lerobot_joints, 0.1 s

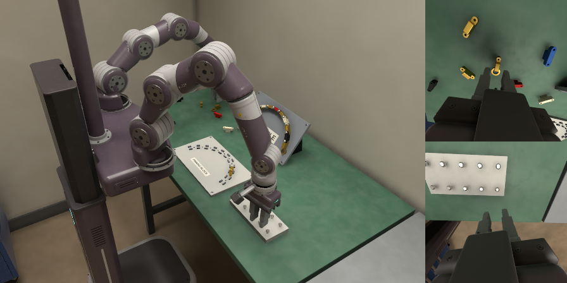R joints 57 22 23 109 0 27 -70, 250 -482 951, 0 0 -100, 22 -97 0, 26. L joints 8 53 13 67 0 47 2, 562 257 910, -1 0 -100, 16 -99 -1, 26. Torso joints 743. Base. Camera -244 -1032 1753, 42 69 -59, 86 -52 1
{"right_j1.pos": 57.1, "right_j2.pos": 21.7, "right_j3.pos": 22.9, "right_j4.pos": 108.8, "right_j5.pos": -0.2, "right_j6.pos": 26.6, "right_j7.pos": -70.0, "right_grip.pos": 27, "left_j1.pos": 7.7, "left_j2.pos": 53.0, "left_j3.pos": 13.0, "left_j4.pos": 67.2, "left_j5.pos": -0.4, "left_j6.pos": 47.4, "left_j7.pos": 1.6, "left_grip.pos": 28, "t1.pos": 743.0, "forward.pos": 0.0, "left.pos": 0.0, "turn_left.pos": 0.0}

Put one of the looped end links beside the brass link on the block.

{"right_j1.pos": 57.2, "right_j2.pos": 21.7, "right_j3.pos": 22.9, "right_j4.pos": 108.8, "right_j5.pos": -0.2, "right_j6.pos": 26.6, "right_j7.pos": -70.0, "right_grip.pos": 27, "left_j1.pos": 7.5, "left_j2.pos": 53.9, "left_j3.pos": 13.1, "left_j4.pos": 66.6, "left_j5.pos": -0.1, "left_j6.pos": 46.4, "left_j7.pos": 1.6, "left_grip.pos": 28, "t1.pos": 743.1, "forward.pos": 0.1, "left.pos": 0.0, "turn_left.pos": 0.0}
